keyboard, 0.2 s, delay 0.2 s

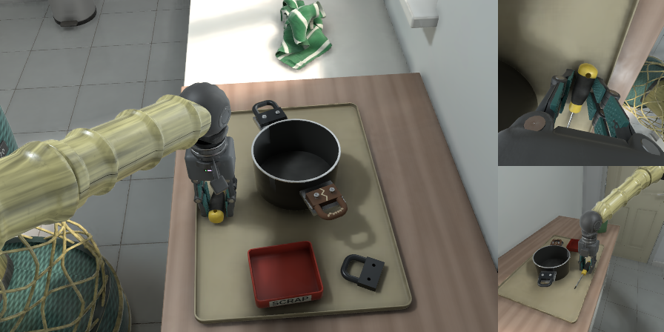R -101 811 667, 1 100 1, -100 1 4, 35. Camera 836, -4 73 68, 100 5 0

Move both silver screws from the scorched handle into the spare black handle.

> z4
